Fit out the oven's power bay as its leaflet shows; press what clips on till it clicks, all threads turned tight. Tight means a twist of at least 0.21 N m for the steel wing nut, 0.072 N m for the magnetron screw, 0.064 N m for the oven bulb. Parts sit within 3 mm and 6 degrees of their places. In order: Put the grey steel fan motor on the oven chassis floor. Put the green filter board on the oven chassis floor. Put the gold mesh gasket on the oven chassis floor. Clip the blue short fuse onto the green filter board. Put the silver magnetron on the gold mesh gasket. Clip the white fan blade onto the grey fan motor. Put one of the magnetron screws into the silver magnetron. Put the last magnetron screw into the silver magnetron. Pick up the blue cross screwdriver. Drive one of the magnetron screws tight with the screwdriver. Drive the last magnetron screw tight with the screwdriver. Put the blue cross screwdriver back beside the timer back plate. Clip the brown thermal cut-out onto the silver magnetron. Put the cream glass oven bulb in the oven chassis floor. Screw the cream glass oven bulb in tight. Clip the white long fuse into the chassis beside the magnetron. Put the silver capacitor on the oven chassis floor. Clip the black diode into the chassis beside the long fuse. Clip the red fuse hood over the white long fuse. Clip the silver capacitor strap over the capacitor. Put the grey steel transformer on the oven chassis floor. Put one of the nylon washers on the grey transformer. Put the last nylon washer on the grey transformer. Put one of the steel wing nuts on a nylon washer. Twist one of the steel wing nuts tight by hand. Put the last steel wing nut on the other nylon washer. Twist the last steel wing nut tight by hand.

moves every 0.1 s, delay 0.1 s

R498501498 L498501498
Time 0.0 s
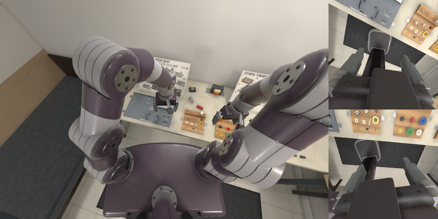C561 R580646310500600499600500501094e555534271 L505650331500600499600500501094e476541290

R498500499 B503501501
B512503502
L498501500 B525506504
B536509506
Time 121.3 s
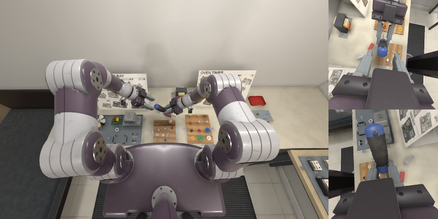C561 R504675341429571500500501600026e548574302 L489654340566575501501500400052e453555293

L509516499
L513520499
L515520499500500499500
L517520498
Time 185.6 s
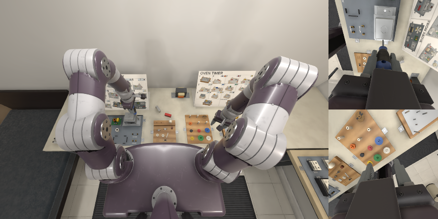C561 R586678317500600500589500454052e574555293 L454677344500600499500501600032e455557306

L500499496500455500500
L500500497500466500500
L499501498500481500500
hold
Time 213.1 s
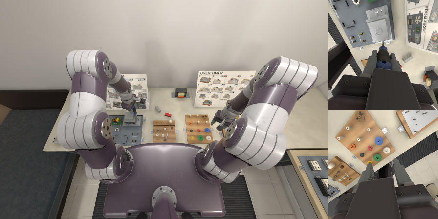C561 R586678317500600500589500454052e574555293 L453679344500600499549501587031e455559308

L503503502500558499500
L505503499501558500500
L504503498501559499500
L504503498500559499500
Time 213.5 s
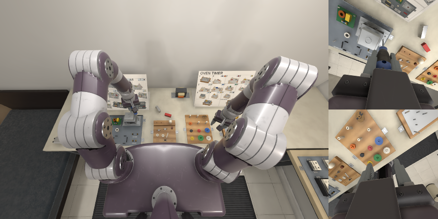C561 R586678317500600500589500454052e573555293 L455679345499600500598501519031e456560308

L504503497500557499500
L503503496500548499500
L502503496500536499500
L501503497500520499500
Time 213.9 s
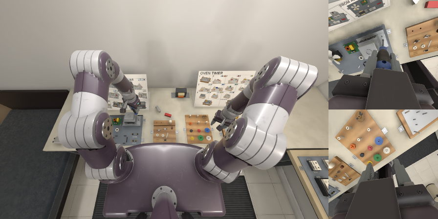C561 R586678317500600500589500454052e574555293 L456679345500600500584500446031e456560308

hold
hold
hold
L502503497500511500500
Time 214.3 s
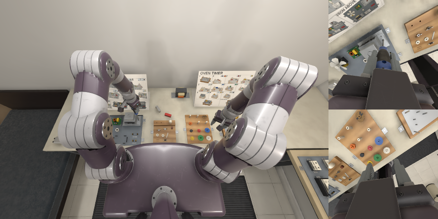C561 R586678317500600500589500454052e574555293 L457679345500600500577500437031e457560308

L502503496500521500500
L501503496500525499500
L499503496500525498500
L500503495500524499500
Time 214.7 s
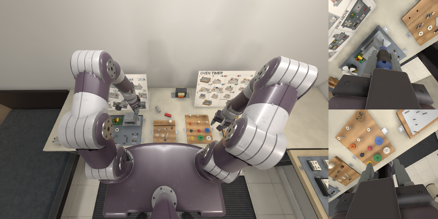C561 R586678317500600500589500454052e573555293 L457679345499600500556500417031e457560308

L501503495500525500500
L501503495500525500500
L499503497499525499500
L499503497499525499500
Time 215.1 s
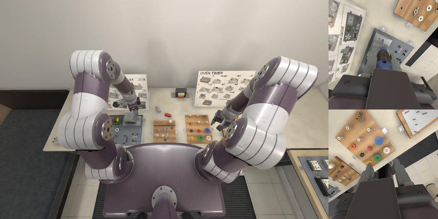C561 R586678317500600500589500454052e573555293 L457679344500600500523500403031e457559308

L499501497501496500500
hold
hold
hold
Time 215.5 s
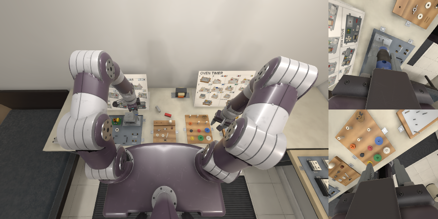C561 R586678317500600500589500454052e573555293 L457679343500600501522501402031e457559307

hold
L499502499499500500500
L499503500498501500500
L499503498499509500500
L499503496500516500500
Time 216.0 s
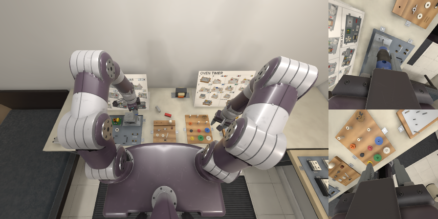C561 R586678317500600500589500454052e573555293 L457679344500600499521499402031e457559308

L499503497500512500500
hold
hold
hold
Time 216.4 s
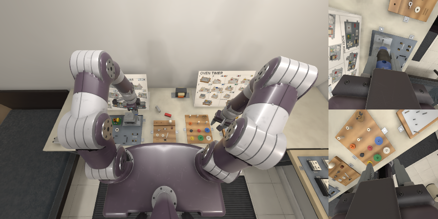C561 R586678317500600500589500454052e573555293 L457679344500600499506499400031e457559308

R491500501500494502497 L499499498500499500500
R482499503501487505500 L500495498
R475498505501481508500 L503490497500499498500
R470497506502476509500 L511487496500500495500
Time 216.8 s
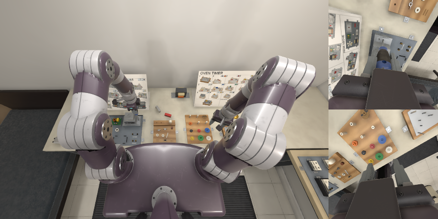C561 R582678318497600500593503462049e572555293 L458679343500600499507499400031e457559307

R466497508503473510500 L524489495500501487500
R465497509505473511500 L539490495500502480500
R464497510506473512500 L548489496500503474500
R464496510507472512500 L552488496501503471500
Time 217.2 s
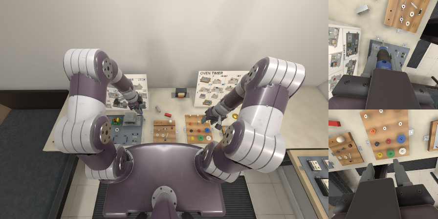C561 R569677322484599500599516499049e568556294 L467674342516599499506498400031e457556304

R463496509508472512500 L550488496502503470500
R463496509509473512500 L545488496503503471500
R464496508510474512500 L538490496503502477500
R464496509511474512500 L532494497502501484500
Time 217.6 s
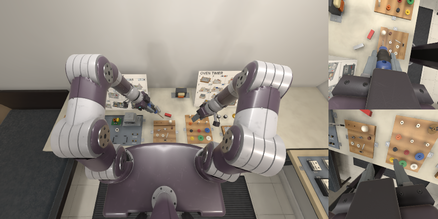C561 R553675327468595500586530541049e563558294 L488669341554584498501498400031e457560303

R464496509512474512500 L523502496501500491500
R464496509513475512500 L515507496
R465495509515476512500 L508506497
R465495509516476511500
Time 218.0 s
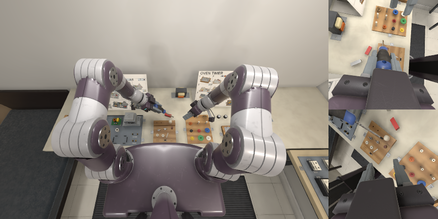C561 R538673332452588499558532574049e559562295 L499669340566575499500499400031e459563304

R464495508516477511500
R464495508516478512500
R467495508517480511500
R471495507516482510500
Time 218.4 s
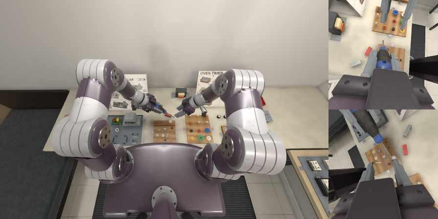C561 R523671337439579499524520595049e555567297 L500670340566575499500499400031e459564305

R477496505513486508500
R483498502510490506500
R490499500506495504500
hold
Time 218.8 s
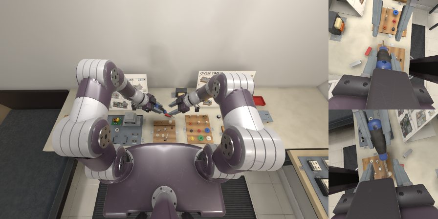C561 R513670340431572499501502600049e552570298 L500670340566575499500499400031e459564304

hold
hold
R495505498498499503500
R488510499496498505500
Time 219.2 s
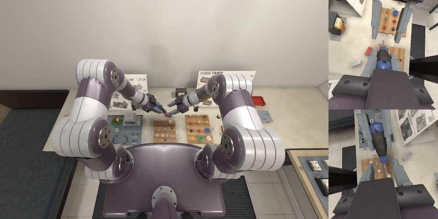C561 R512670340429571499500501600049e552571298 L500670340566575499500499400031e459564305

R485513498497498504500
R486513497
R488510496
R491507497
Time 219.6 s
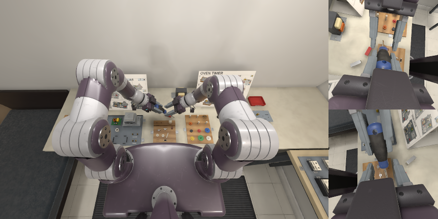C561 R506675340426567494497505600049e550577303 L500670340566575499500499400031e459564304

R495504497
hold
hold
R500500498500501500460
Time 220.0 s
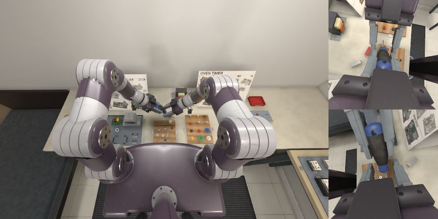C561 R504677340426567495497504600049e549579304 L500670340566575499500499400031e459564305

R500500498500501500460
R500500498500500500466
hold
hold
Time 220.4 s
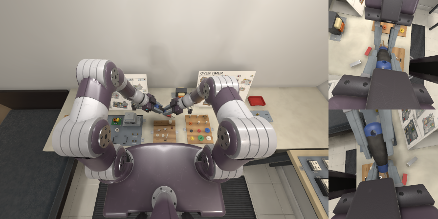C561 R504677340426567495498505600025e549578304 L500670340566575499500499400031e459564304

hold
hold
R500499497
hold
R499499498
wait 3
L500501498500500500521
hold
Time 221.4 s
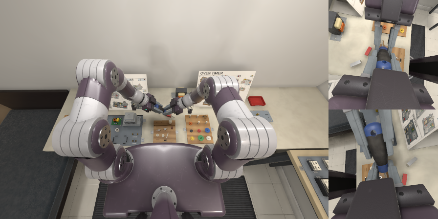C561 R504677340426567495498505600025e549578304 L499670340566575499500499400031e459564304

hold
hold
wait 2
L498497498
L493492498
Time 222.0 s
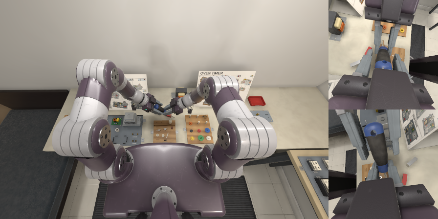C561 R504677340426567495498505600025e549578304 L499669340566575499500499400052e459564304

L487485498
L482480498
L480478498
L479477498
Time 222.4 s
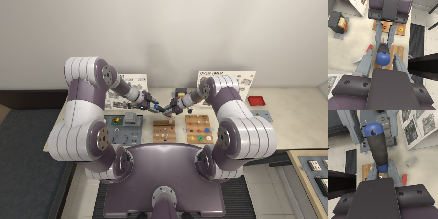C561 R504677340426567495498505600025e549578304 L493663340566575500500499400052e456560301

R506501498497503499500 L478485495497497502500
R516505498493507497500 L477499493491489505500
R528508498488512495500 L474509490485482508500
R537511499484517493500 L470512487483478510500
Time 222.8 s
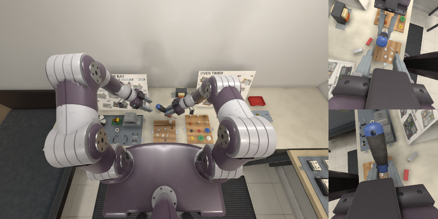C561 R509678340428569495505512599025e551578304 L484658339563578500512491401052e452554297

R543513499481520491500 L468513486483476511500
R545513499480521490500 L467513486483475511500
R546513499481522490500 L467513486484474511500
R546514500482523490500 L467513486485473511500
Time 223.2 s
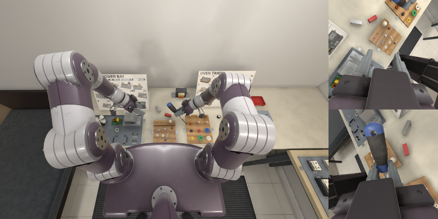C561 R527683341435576496537536586025e558578307 L470663334550586500548472417052e448553296

R546514500482524491500 L466513486487473512500
R547514499483525491500 L466514486488473512500
R547514499484525490500 L467513486489472511500
R547514499484526490500 L467513485489471511500
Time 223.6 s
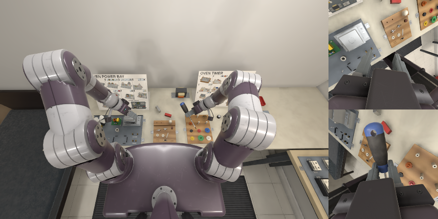C561 R547689341444583497568548555025e568579309 L455669328536593500581469449052e444551295

R546513499485526490500 L466513485491471511500
R546513499486526490500 L465514486492470512500
R546514499487527490500 L466513486493470512500
R547514500488528490500 L466513485494470511500
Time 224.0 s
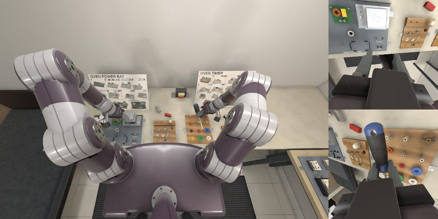C561 R567695341455589497588545513025e577581310 L441673323520598500598480493052e440552295

R547513500488528491500 L467513486496471511500
R546513500489528491500 L469512486497473511500
R546513499490528490500 L473510488498476509500
R547513500491528490500 L479508491500481507500
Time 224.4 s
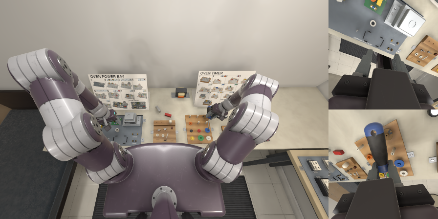C561 R587700342466594498589531468025e587585310 L427678318505600500594495534052e434553297

R547512500492529491500 L487506493500489505500
R546512499493529491500 L494504495500495502500
R546512499494529491500
R547513500495530490500
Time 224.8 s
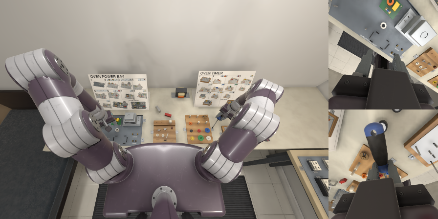C561 R607706342477597498570515430025e595591310 L423680316500600500588500548052e431554298

R546512500496530490500
R545512500497530491500
R543512499498530491500
R539512499499530491500
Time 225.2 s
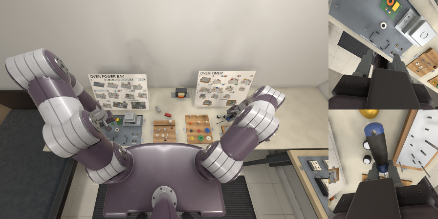C561 R627711343489599499533503406025e602598308 L423680317500600500588500548052e431554298

R533513500499526492500
R529517499500518494500
R521521499500509496500 L499501499
R509521499500503498500
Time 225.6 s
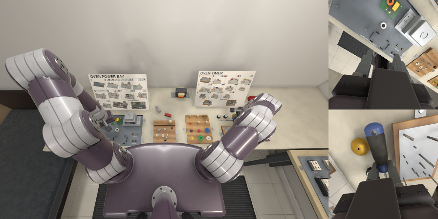C561 R641718343498600499501500400025e606608307 L423680317500600500588500548052e431554298

R501516498501501499500
R498507498
hold
hold
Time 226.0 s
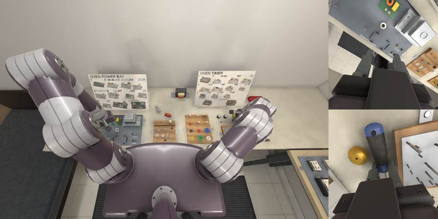C561 R643724343499600500499500400025e607616307 L423679317500600500588500548052e431554298

hold
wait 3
R498498499 L497501497
L497502497500500500500
R498499498
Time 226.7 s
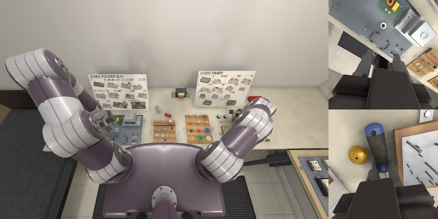C561 R642724343499600500499500400025e607616307 L422680317500600500588500548052e430554298

hold
hold
R498499498
R498501498
R498503498
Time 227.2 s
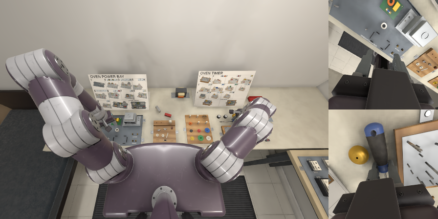C561 R642724343499600500499500400025e607616307 L422680317500600499588501548052e431554298

R498503497
R497503497
R498504498
R498504498
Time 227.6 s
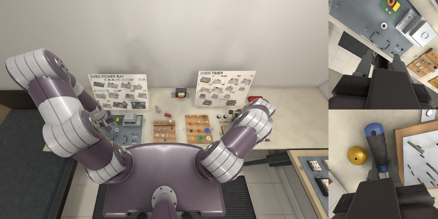C561 R642725343499600500499500400025e607617307 L422680317500600499588501548052e431554298

R498499498
hold
R499499498
hold
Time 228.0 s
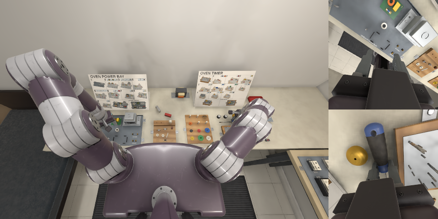C561 R642726343500600500499500400025e607618307 L422680317500600499588501548052e431554298

hold
hold
R498499498500500500510 L510505499500502500483
L522509501500503500500
L535513504500505500500
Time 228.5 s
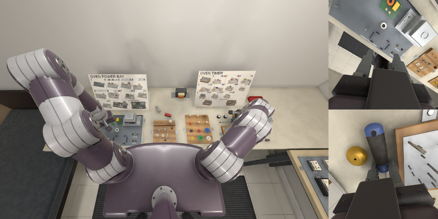C561 R642726343499600500499500400035e607618307 L426681317499600499589501546035e434555301

R499499498 L543516505501507499500
R499494498 L548517506501507499500
R499488498 L550518505500507500500
R499481498 L552519505500508500500
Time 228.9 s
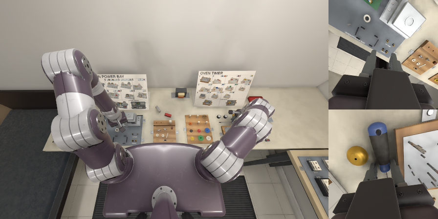C561 R642725343500600500499500400035e607617307 L441686319500600500592500539035e443559307

R498476498 L552519506500508500500
R498470498 L551518507501508500500
R497466497500499500500 L552518507501508499500
R488462493500496500500 L553517508501507499500
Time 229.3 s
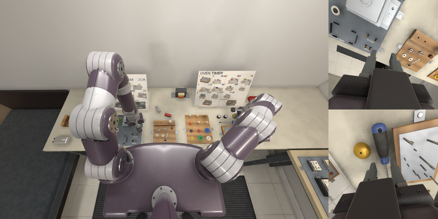C561 R642715343500600500499500400035e606607307 L463694322499600499596502528035e463567315

R477461488500492500500 L553517507500507499500
R466466484500483501500 L553517507500508499500
R458473480499475501500 L553517507501508499500
R454478478499473500500 L553517507501508499500
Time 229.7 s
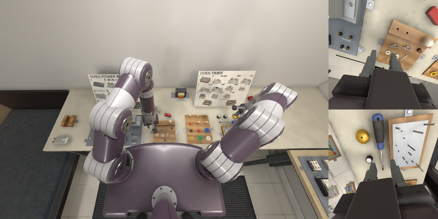C561 R633699339501600501513501401035e601588304 L485702325499600499599501517035e484574317

R453480478499474501500 L552517507501507500500
R453481477499474501500 L549516508501507500500
R453481477500474501500 L543514506501506500500
R452481477500474501500 L533512502501505500500
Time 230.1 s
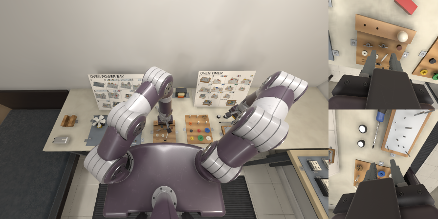C561 R614690330501600500550500414035e590572300 L507709328499600499600501506035e500583314

R453481478499475501500 L523508502501504499500
R456482479499477501500 L511504501
R460484481499479501500
R468488484499483501500
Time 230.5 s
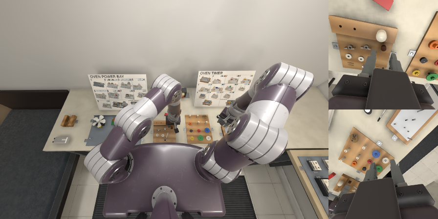C561 R595682322501600501578500438035e578561295 L518713330500600500600500500035e506588312

R478491488500488501500
R488496493500493501500
hold
hold
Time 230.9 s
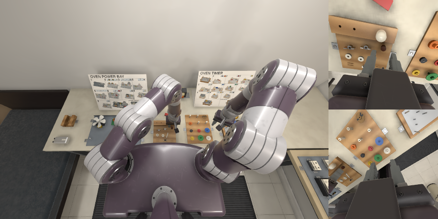C561 R585678318501600501588500453035e572556292 L518713330500600500600500500035e506588312

hold
L499508498
L499515498
L498518499
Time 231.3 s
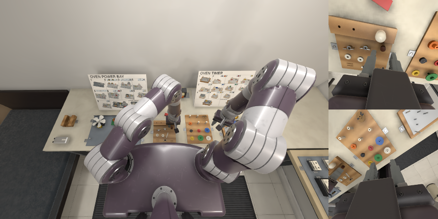C561 R585678318500600500589500454035e572556292 L518714330500600500600500500035e506589312

L498517499
R499500498 L499515499
L499513499
L499510499
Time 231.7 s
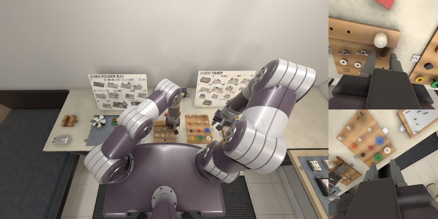C561 R585678317500600500589500454035e572556291 L518722330500600500600500500035e507596314

L499508499
hold
hold
L499500498500500500465
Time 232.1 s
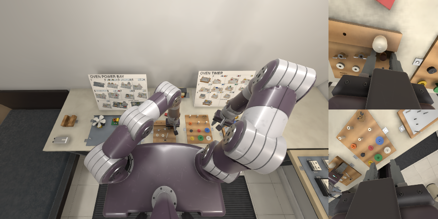C561 R585678317500600500589500454035e572556291 L518725330500600500600500500035e507599314

hold
hold
hold
hold
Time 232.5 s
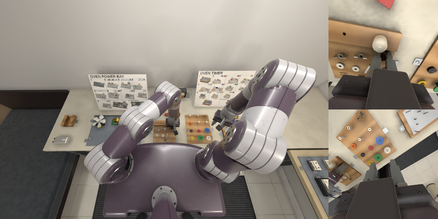C561 R585678317500600500589500454035e572556292 L518725330500600499600500500015e507599314

hold
hold
hold
L499500500
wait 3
L499490498
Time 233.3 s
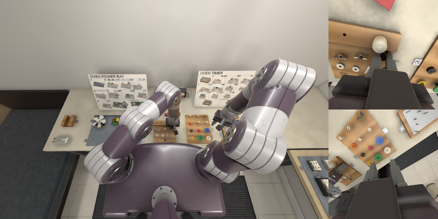C561 R585678317500600500589500454035e572556291 L518725330500600499600500500015e507599314

L497478498
L487472500
L475471503500500501500
L462474505
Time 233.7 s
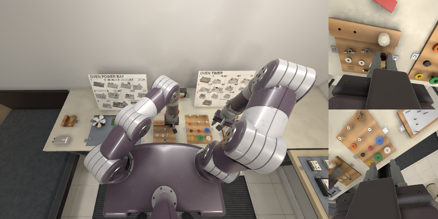C561 R585678317500600500589500454035e571556292 L515715331501600500600499500015e505591314

L454478506
L450480507
L449482506
L449482506
